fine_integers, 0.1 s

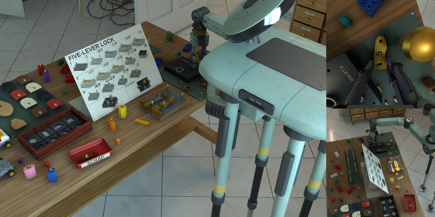R 694 -392 824, 0 0 -100, -49 -87 0, 32. Base. Camera -488 1015 1960, 56 -54 -63, -70 -71 0
69397,-39219,82447,30392,-7910,20,3163,0,0,0

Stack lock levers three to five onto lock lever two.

69469,-39288,82747,30360,-7924,1,2157,-3,-12,-1
